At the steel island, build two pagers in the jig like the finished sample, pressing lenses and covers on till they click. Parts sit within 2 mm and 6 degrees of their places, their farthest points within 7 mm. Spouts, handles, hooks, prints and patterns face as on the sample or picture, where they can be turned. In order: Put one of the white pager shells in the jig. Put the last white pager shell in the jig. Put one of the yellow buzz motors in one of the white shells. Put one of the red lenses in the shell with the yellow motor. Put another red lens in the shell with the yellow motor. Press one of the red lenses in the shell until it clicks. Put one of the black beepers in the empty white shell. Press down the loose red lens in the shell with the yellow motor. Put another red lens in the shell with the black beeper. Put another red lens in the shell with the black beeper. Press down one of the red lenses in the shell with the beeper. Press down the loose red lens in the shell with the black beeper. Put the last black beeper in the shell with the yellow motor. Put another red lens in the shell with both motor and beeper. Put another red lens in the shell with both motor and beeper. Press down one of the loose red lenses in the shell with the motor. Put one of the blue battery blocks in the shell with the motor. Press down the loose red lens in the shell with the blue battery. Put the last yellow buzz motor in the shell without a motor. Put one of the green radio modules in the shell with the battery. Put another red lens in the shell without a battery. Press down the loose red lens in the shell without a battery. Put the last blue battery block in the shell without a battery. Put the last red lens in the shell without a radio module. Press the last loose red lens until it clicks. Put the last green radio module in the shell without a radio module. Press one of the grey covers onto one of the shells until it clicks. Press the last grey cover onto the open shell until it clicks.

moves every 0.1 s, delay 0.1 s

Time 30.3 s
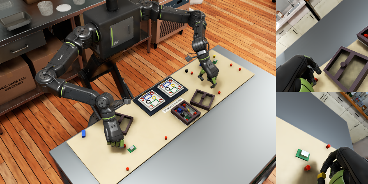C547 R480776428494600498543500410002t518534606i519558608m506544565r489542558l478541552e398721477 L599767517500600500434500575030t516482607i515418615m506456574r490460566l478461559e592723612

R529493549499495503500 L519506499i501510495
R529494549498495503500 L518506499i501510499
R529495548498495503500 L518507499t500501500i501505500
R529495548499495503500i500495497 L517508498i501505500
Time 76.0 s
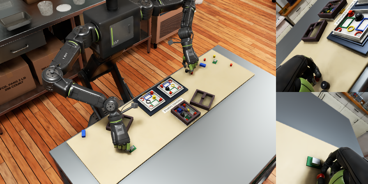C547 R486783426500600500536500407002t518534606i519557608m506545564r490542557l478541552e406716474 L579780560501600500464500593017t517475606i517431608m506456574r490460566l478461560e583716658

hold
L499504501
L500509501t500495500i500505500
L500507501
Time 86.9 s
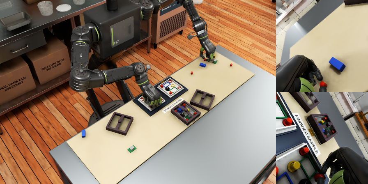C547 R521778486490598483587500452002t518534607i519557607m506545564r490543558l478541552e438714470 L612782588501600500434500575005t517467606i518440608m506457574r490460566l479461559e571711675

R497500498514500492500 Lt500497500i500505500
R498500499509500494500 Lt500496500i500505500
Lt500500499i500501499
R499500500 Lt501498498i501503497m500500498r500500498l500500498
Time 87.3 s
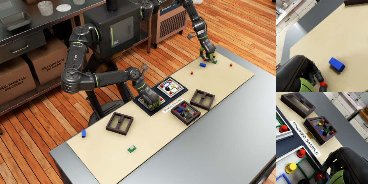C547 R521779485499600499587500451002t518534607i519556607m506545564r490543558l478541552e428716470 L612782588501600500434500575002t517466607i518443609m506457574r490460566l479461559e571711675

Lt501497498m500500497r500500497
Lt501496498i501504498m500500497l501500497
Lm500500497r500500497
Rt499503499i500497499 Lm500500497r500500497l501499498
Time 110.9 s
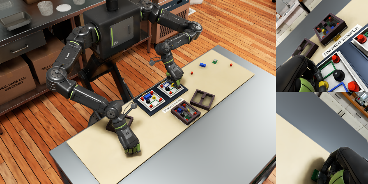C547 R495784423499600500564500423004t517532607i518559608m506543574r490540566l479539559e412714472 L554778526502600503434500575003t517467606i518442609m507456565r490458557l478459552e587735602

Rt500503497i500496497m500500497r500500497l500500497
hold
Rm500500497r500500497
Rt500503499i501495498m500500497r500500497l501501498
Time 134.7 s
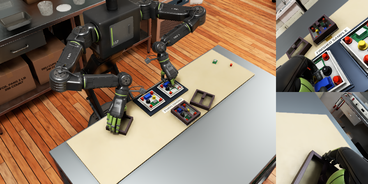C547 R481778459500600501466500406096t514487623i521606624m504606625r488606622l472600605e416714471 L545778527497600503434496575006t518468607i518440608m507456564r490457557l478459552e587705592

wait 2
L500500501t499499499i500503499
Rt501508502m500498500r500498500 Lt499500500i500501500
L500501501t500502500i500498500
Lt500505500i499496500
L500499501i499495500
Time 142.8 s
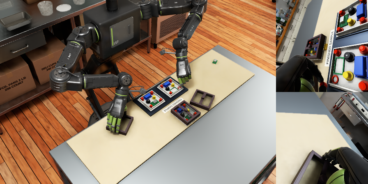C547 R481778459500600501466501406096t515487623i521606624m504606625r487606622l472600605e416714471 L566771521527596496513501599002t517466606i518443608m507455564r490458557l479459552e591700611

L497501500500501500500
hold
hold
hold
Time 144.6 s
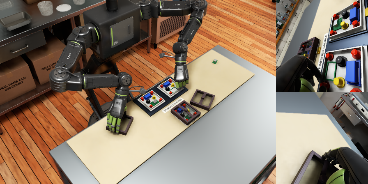C547 R481778459500600501466501406096t514487623i521606624m504606625r487606622l472600605e416714471 L563777520520598494516502599002t517466607i519444608m507455564r490458557l479459552e592704611

L501500501501500510500
L500500501500500503500
hold
hold
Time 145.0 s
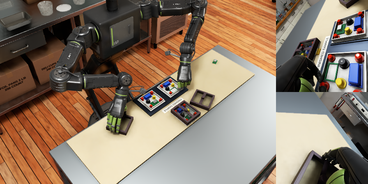C547 R481778459500600501466501406096t514487623i521606624m504606625r487606622l472600605e416714471 L563778520501600497516503599002t517466607i519444608m507455564r490458557l479459552e592703612

L500500501t501497499i501503499
Lt500499500i500501500
L500501501t500501500i500499500
Rt501508502i499497501 Lt499504501i499497500
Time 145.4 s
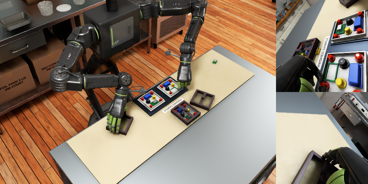C547 R481778459500600501466501406096t514487623i521606624m504606625r487606622l472600605e416714471 L563778520501600497516503599002t517467607i519444608m507455564r490458557l479459552e592703612

L500498501t500505500i499495500
L500495501
L500492501501500500500t500502500i499496500m500500501r500500501l500500501
L501492500503500500500t500495499i500505500m499501510r500502509l500502508e499491497
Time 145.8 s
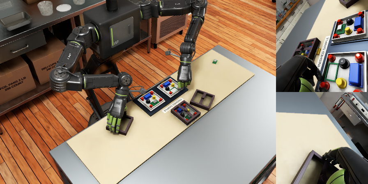C547 R481778459500600501466501406096t515487623i521606624m504606625r487606622l472600605e416714471 L563777520501600497516503599008t517470607i518440608m507455564r490458557l479459552e592703613

Li500505500e499493496
L499499500i501505500
Lt501497500i501505500
Li501505500m500500501
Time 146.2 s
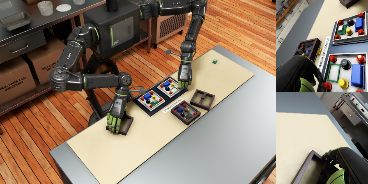C547 R481778459500600501466500406096t515487623i521606624m504606625r487606622l472600605e416714471 L563775520501600500516500599002t517467606i518443608m506457574r490460566l479461560e592701611

Lt500498500i500505500
Rt499507502i500496502m501497501 L500499501t500497500
Lt500496500
L500500501
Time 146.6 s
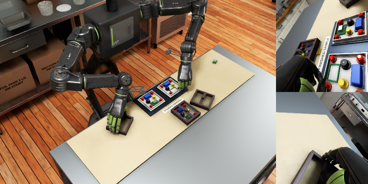C547 R481778459500600501466500406096t515487623i521606624m504606625r487606622l472600605e416714471 L563776520501600500516500599000t518464606i519447608m506457574r490460566l479461560e592701611

L499502501t500496500
L499504501t499496500
L499507501t500500499
L500510501t501493495i502508495m500500498r500500498l500500498
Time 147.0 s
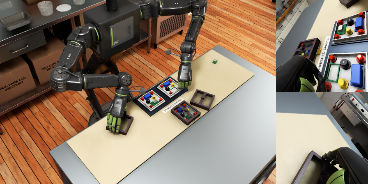C547 R481778459500600500466500406096t514486622i521605624m504605626r487605622l472600605e416714471 L563776520501600499516500599000t518460606i519448608m506457574r490460566l479461560e592701611

L500513502t502485490i503515490m500500497r500500497l501500497
L500514502t503480487i504518487m500500497
L501516503t503480488m500500497r500500497l501499497
L501516503m500500497r500500497
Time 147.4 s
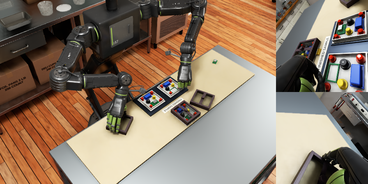C547 R481778460500600500466500406096t514486622i521605624m504605626r487605622l472600605e416714471 L563777519501600498516501599000t517460604i520449605m506457572r490460564l479461558e592702611

Li504518489m500500497l500500498
L501516504m500500497r500500497l500500498
Lm500500497l500500498
L501514504i504517489
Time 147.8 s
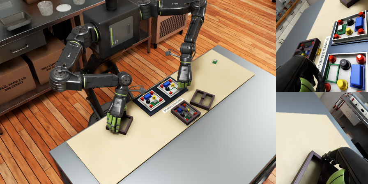C547 R481778460500600500466500406096t514486622i521605624m504605626r487605622l472600605e416714471 L563777519501600498516502599000t517460604i520449605m506457568r490460561l479460555e592702611

L501505503501500500500t502487493i502511493m500500501r500500501l501500500
L501496502500500500500t501499501i500498500m500501503r500500503l500500502
L503491503499498500500t500509502i498488502m500500507r500500504l500501506e500494506
L506488507499496500500t500508502i498489502l500501505
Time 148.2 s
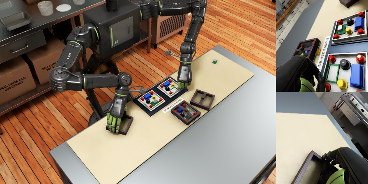C547 R481778459500600500466500406096t514486622i521605624m504605626r487605622l472600605e416714471 L563777519501600499516501599000t517460605i520449606m506457568r490460560l479460554e592702611

L512490515500493500500t500514502i498485502m500499504r500500502
Rt501509503i501498501m499498500 L519492522500489500500t500509501r500500502
L526494528500485500500i499494500m500500501
L529496531500483500500r500500502
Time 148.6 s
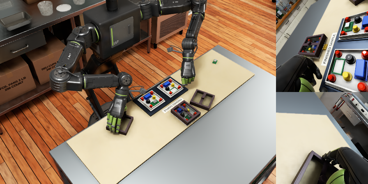C547 R481778459500600500466500406096t514486622i521605624m504605626r487605622l472600605e416714471 L569773525501600499505501600013t518472607i518433608m506456573r490460564l479461559e592700619

L531497532500483500500e497504537
L531498532500483500500i500501500e495503535
L531499532501482500500
L530500532501482500500
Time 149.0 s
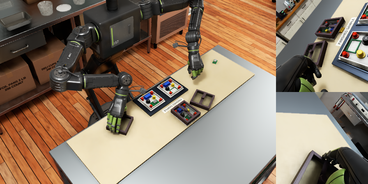C547 R481778460500600501466501406096t515487623i521606624m503606626r487606622l472600605e416714471 L583772539501600498479502598015t518474607i517432608m506457574r491460566l479461559e591702636

L531500532500483500500
L531501532500483500500
L531502531501482500500
L531502531501482500500
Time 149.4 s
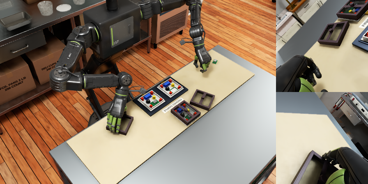C547 R481778460500600501466501406096t515487623i521606624m503606626r487606622l472600605e416714471 L597772553501600499453501588015t518474607i517432608m506457574r491460566l479461559e587707651

L531502532500483499500
L531503532500483499500
L531504532501482500500
L531505531501482500500
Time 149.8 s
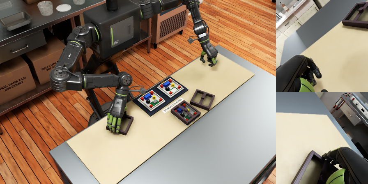C547 R481778460500600501466501406096t515487623i521606624m503606626r487606622l472600605e416714471 L609773566501600499434501575015t518474607i517432608m506457574r491460566l479461559e582710661

L530507531500483500500
L528508529500484500500
L520509521500488500500
L511509512500493499500
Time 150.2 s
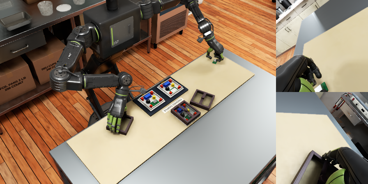C547 R481778460500600501466501406096t515487623i521606624m503606626r487606622l472600605e416714471 L625777582500600500415500552015t518474607i517432608m506457574r491460566l479461559e578712666

L504505505
L500500501
hold
hold
hold
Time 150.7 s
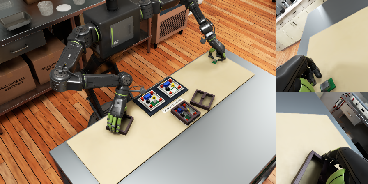C547 R481778460500600501466501406096t515487623i521606624m503606626r487606622l472600605e416714471 L628780585501600500412501547015t518474607i517432608m506457574r491460566l479461559e578713666

hold
L497498499
hold
hold
hold
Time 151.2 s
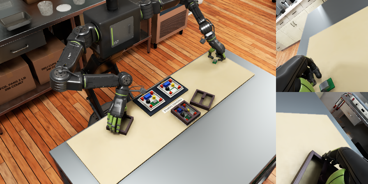C547 R481778460500600501466501406096t515487623i521606624m503606626r487606622l472600605e416714471 L627780585501600500412501547015t518474607i517432608m506457574r491460566l479461559e578713666

Rt499507502i499497501m501498500r500498501 L499503500500499500500
L499506500t500495500i501505500
L499505500
L499502500i501505500
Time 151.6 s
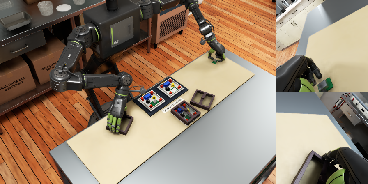C547 R481778460500600501466500406096t514487623i521606624m504606625r487606622l472600605e416714471 L627782584501600500411501546012t518472607i518435608m506457574r491460566l479461559e579713666

Lt500498500i500505500
Lt500498499i500505500
Li500505500
Lt500497500i501505500
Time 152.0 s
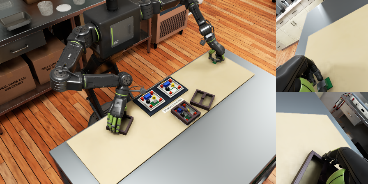C547 R481778460500600501466500406096t514487623i521606624m504606625r487606622l472600605e416714471 L627782584501600500411501546005t518469607i518440608m506457574r491460566l479461559e579713665

Lt500501500i500501500
Lt500498499i500502498m500500499r500500499l500500499
Lt500497498i500503497m500500497r500500497l501500497
Lt501495498i501504498
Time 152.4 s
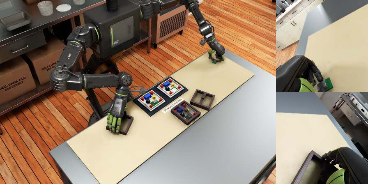C547 R481778460500600501466500406096t514487623i521606624m504606625r487606622l472600605e416714471 L627782584501600500411501546004t517468606i518442608m506457574r491460565l479461559e579713665

Lm500500497r500500497
Li501505498m500500497r499500497l500500497
L498498500m500500497
L496494498m500500497r500500497
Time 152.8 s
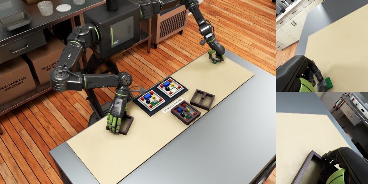C547 R481778460500600501466500406096t514487623i521606624m504606625r487606622l472600605e416714471 L628782584501600500411501546003t518467606i519442608m506457570r490460562l479461556e579713665

L493488495500501500500m500500497r500499498l500499498
Rt501507502i500497501r500499500 L484486486500502499500
L474487477500504498500m500499498r500499499
Re500500499 L466489470500505498500e511492483
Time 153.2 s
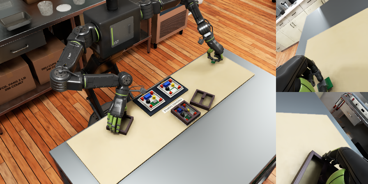C547 R481778460500600501466500406096t515487623i521606624m504606625r487606622l472600605e416714471 L623778580502600500412502548003t518467606i518442608m506457566r490459559l479460553e579712665

L462491467501505498500m500499498r500499499l500499499e513490476
L462491466500505497500e514489473
L462493467500506498500
L462493467500506498500
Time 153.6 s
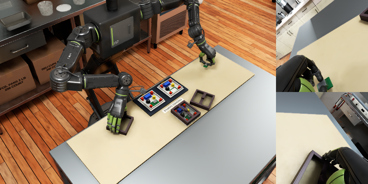C547 R481778459500600501466500406096t515487623i521606624m504606625r487606622l472600605e416715471 L609775567505600500416504554004t518467606i518442608m506455564r490458558l478459552e584708656

L461495466500506498500
L462495466500506498500e512489456
L462496467500505498500e509489450
Rt499507502i501497501m499497501r500498501 L462496466500505498500e507491450
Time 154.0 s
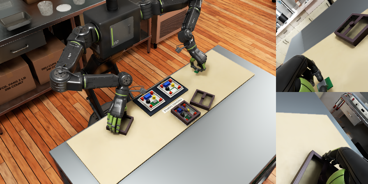C547 R481778459500600501466500406096t515487623i521606624m504606625r487606622l472600605e416715471 L591772550508600500422507562004t518467606i518442608m506455564r490458558l478459552e590704638

L462497466499506498500e503494449
L462497466499506497500
L462497467500506498500
L462497467500506498500e492497448
